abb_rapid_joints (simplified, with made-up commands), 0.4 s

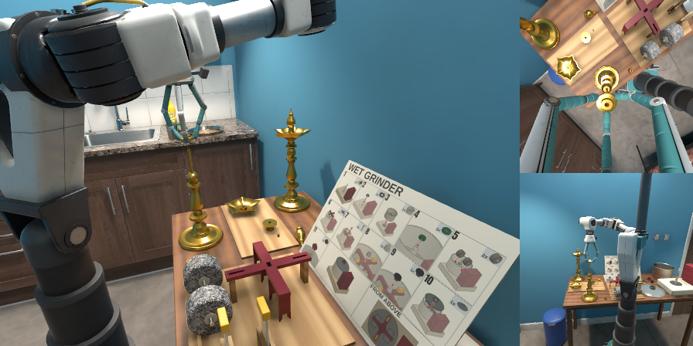R joints 108 42 -95 120 -76 90 108, 365 -85 338, 0 0 -100, -86 50 0, 35, tips 0 -23 199, 22 12 199, -20 12 199. Torso joints 406. Base. Camera -297 -559 509, 87 34 -35, 34 -94 -5
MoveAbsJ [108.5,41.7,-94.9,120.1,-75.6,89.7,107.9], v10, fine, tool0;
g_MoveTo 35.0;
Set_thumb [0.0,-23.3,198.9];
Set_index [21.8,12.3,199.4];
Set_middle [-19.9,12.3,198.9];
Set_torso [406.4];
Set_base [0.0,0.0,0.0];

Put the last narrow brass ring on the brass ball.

MoveAbsJ [107.2,41.9,-95.5,120.0,-76.4,88.9,107.8], v30, fine, tool0;
g_MoveTo 20.6;
Set_thumb [0.0,-8.0,194.8];
Set_index [0.4,-2.0,191.4];
Set_middle [0.0,0.6,191.7];
Set_base [0.1,0.0,0.0];
